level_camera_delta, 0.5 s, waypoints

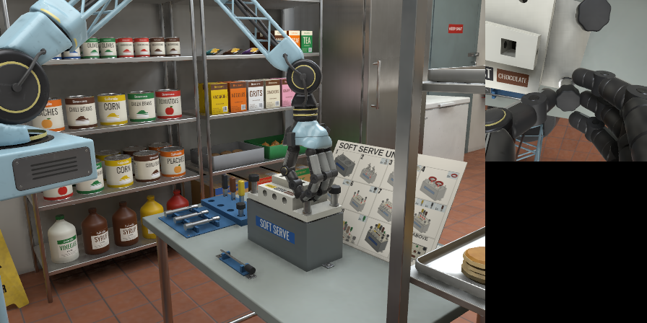R 148 323 1011, 1 100 -6, 71 -5 -70, 25, tips 0 -23 176, 30 15 176, 0 26 179, -30 15 176. Base. Camera 527, -1 23 97, 100 3 0

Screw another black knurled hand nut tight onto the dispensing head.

R503500500499614500484t500513495i500501500m500487496r500501500 B500500500
